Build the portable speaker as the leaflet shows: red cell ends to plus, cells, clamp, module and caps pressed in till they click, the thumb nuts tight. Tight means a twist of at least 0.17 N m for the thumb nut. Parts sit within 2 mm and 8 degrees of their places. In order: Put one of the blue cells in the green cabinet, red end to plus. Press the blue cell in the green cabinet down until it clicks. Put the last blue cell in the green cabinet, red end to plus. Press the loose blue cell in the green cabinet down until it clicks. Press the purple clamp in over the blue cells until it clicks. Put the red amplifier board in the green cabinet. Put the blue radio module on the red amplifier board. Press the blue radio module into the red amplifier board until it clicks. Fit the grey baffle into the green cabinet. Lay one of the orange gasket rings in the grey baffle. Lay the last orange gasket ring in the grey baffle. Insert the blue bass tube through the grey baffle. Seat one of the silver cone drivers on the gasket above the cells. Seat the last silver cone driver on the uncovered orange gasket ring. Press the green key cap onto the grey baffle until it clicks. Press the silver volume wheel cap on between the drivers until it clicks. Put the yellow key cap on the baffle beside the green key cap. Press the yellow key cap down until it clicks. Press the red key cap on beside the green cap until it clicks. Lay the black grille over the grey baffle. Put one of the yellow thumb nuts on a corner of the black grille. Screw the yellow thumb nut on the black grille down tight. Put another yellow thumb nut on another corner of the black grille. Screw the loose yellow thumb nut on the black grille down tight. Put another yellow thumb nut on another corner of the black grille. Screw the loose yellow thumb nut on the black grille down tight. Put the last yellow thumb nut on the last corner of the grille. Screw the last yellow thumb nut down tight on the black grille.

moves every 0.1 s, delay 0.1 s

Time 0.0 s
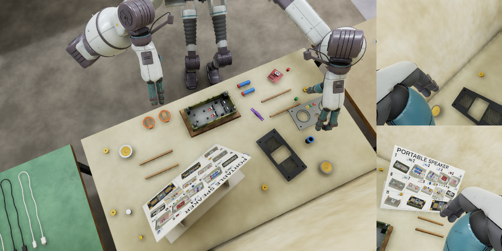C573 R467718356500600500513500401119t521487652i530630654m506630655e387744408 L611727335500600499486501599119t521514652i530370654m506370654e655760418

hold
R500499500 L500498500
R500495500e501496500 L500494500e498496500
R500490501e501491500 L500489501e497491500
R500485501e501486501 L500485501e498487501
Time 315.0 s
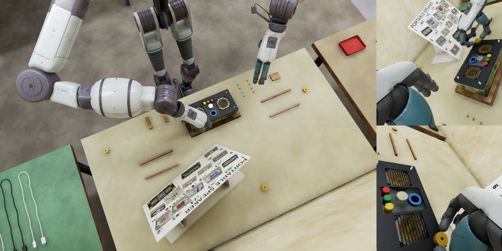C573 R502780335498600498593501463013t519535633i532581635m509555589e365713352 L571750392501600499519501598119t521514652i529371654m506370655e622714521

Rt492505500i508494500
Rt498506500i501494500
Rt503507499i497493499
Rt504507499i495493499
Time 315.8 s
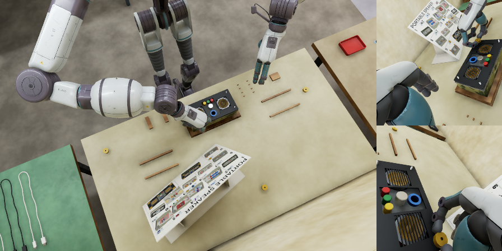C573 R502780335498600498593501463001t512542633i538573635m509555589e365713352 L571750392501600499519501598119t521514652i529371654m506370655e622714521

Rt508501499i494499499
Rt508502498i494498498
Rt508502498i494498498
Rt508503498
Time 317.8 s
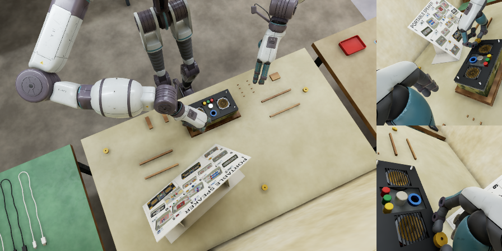C573 R502780335498600498593501463002t513541633i537573636m509555589e365713352 L571750392501600499519501598119t521514652i529371654m506370655e622714521

Rt508502498i494499498
Rt509502498i495498498
Rt508503498i495497498
Rt507504498
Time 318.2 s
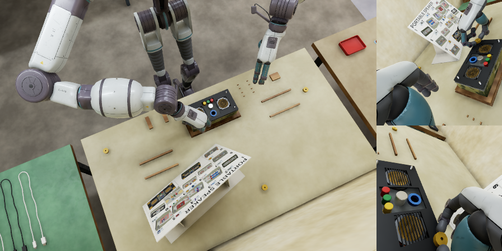C573 R502780335498600498593501463007t519538633i531576636m509555589e365713352 L571750392501600499519500598119t521514652i529371654m506370655e622714521

Rt503499500i497501500
Rt502498500i499504500
Rt501497500i500505500
Rt498498500i504503500
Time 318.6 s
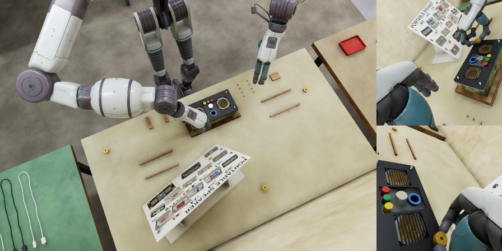C573 R502780335498600498593501463010t523536633i526578636m509555589e365713352 L570750392501600499519500598119t521514652i529371654m506370655e622714521

Rt492500500i509500500
Rt487503500i512496500
Rt487505500i511494500
Rt493505500i506494500
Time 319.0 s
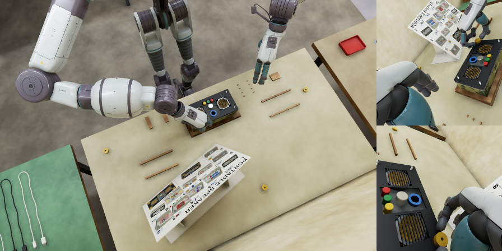C573 R502780335498600498593501463010t513536633i537579636m509555589e365713352 L571750392501600499519501598119t521514652i529371654m506370655e622714521

Rt499506499i500494499
Rt504507499i496493499
Rt505507499i496494498
Rt505504500i497497499
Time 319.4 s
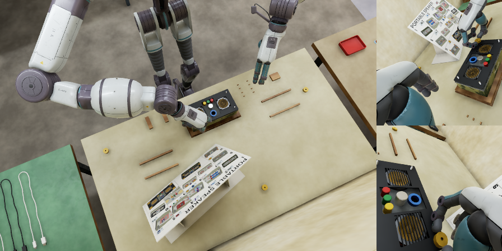C573 R502780335498600498593501463001t510542633i539572635m509555589e365713352 L571750392501600499519501598119t521514652i529371654m506370655e622714521

Rt505503499i497498498
Rt506502498i496498498
Rt507501498i495499498
Rt508501498i494499498
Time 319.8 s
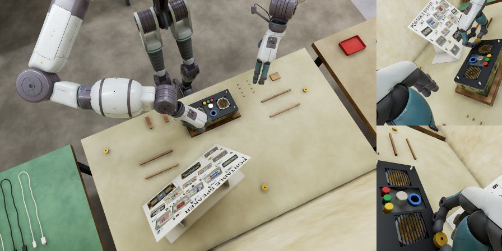C573 R502780335498600498593501463002t512542633i537573635m509555589e365713352 L570750392501600499519500598119t521514652i529371654m506370655e622714521

Rt509502499i494498499
Rt509503499i495498499
Rt508504499i496497499
Rt506504498
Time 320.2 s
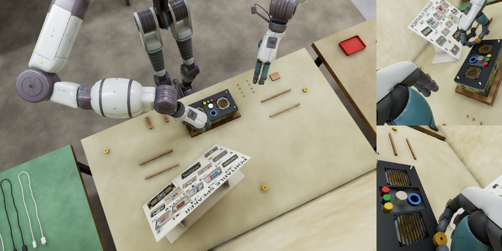C573 R502780335498600498593501463008t519538633i530576636m509555589e365713352 L570750392501600499519500598119t521514652i529371654m506370655e622714521

Rt503499499i498502499
Rt502497499i499505499
Rt500498500i501505500
Rt494499500i506502500
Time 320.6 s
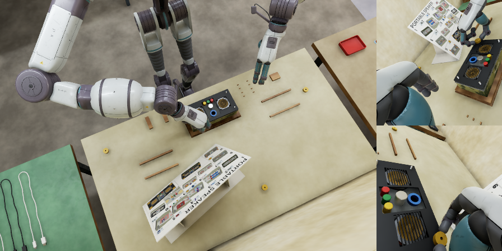C573 R502780335498600498593501463011t524536633i526579635m509555589e365713352 L570750392501600499519500598119t521514652i529371654m506370655e622714521

Rt488501500i511498500
Rt486504500i513494500
Rt490505500i508494500
Rt497506500i502494500
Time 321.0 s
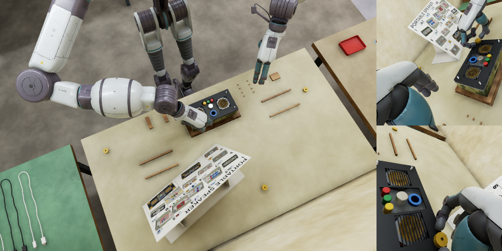C573 R502780335498600498593501463009t511537633i540578636m509555589e365713352 L571750392501600499519501598119t521514652i529371654m506370655e622714521

Rt503507500i498493499
Rt505507499i496493498
Rt505504499
Ri497498499
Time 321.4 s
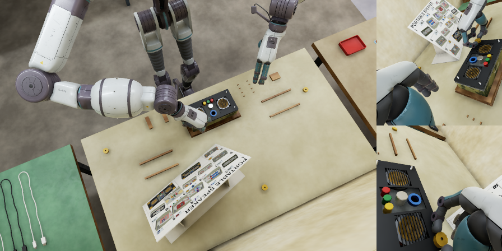C573 R502780335498600498593501463000t511543633i539571635m509555589e365713352 L571750392501600499519501598119t521514652i529371654m506370655e622714521

Rt505502499i496498499
Rt507501499i495499499
Rt508501498i494499498
Rt509501498i494499498
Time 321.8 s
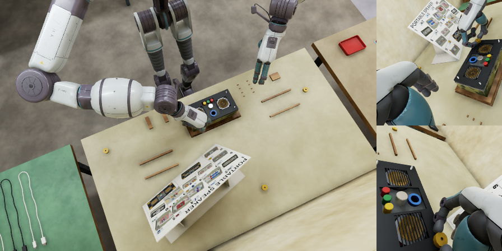C573 R502780335498600498593501463004t514540633i535574636m509555589e365713352 L571750392501600499519501598119t521514652i529371654m506370655e622714521

Rt509502498i495498498
Rt508503498i495497498
hold
Rt503499500i498501500
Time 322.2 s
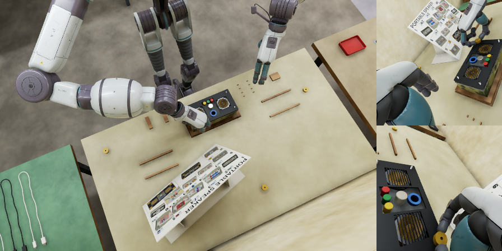C573 R502780335498600498593501463008t522537633i527577636m509555589e365713352 L570750392501600499519500598119t521514652i529371654m506370655e622714521

Rt502498500i500504500
Rt501497500i501505500
Rt497498500i504503500
Rt491500500i509499500
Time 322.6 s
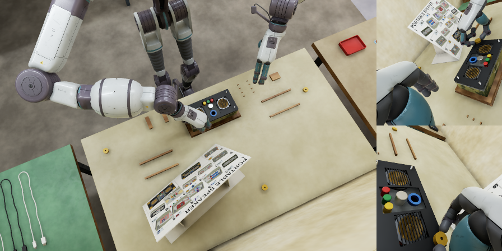C573 R502780335498600498593501463012t524535633i527580635m509555589e365713352 L570750392501600499519500598119t521514652i529371654m506370655e622714521

Rt486503500i512495500
Rt488505500i511494500
Rt494506500i505494500
Rt500507499i499494499
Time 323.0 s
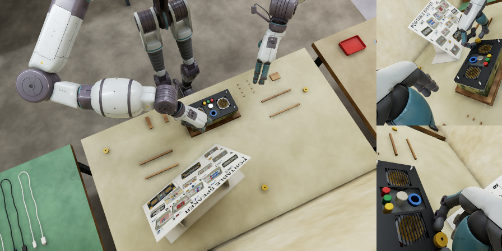C573 R502780335498600498593501463007t509538633i541576636m509555589e365713352 L571750392501600499519501598119t521514652i529371654m506370655e622714521

Rt504507499i496493498
Rt505505499i496495498
Rt505503499i497497499
Rt505502499i496498499
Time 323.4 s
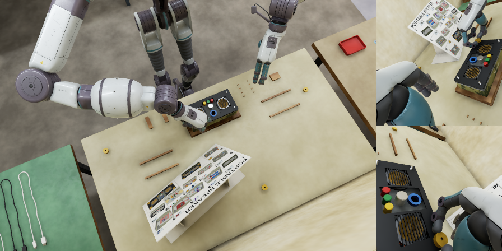C573 R502780335498600498593501463000t511543633i539572635m509555589e365713352 L571750392501600499519501598119t521514652i529371654m506370655e622714521

Rt506501499i495498499
Rt508501499i495499498
Rt509502498i495499498
Rt509502498i495498498
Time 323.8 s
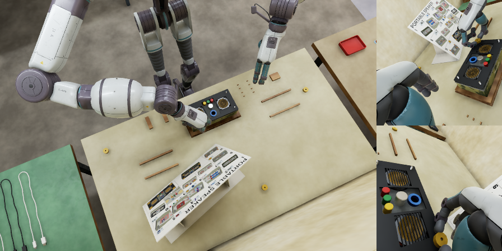C573 R502780335498600498593501463005t515539633i534575636m509555589e365713352 L571750392501600499519501598119t521514652i529371654m506370655e622714521

Rt508503498i495497498
Rt507504498i496497498
Rt504499500i497501500
Rt502498500i498503500
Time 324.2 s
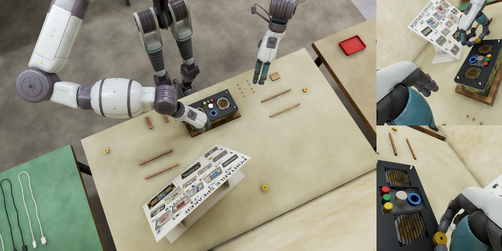C573 R502780335498600498593501463008t523537633i527577635m509555589e365713352 L570750392501600499519500598119t521514652i529371654m506370655e622714521

Rt501497500i499505500
Rt498498500i502504500
Rt493500500i508501500
Rt487502500i512497500
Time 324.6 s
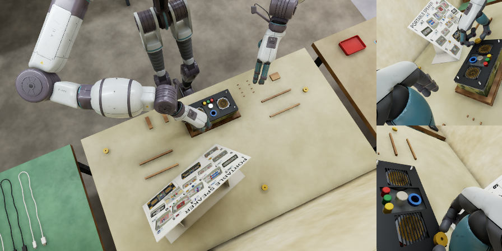C573 R502780335498600498593501463014t523534633i528582636m509555589e365713352 L571750392501600499519501598119t521514652i529371654m506370655e622714521

Rt487505500i513494500
Rt491505500i507494500
Rt498506499i501494499
Rt503507499i496493499
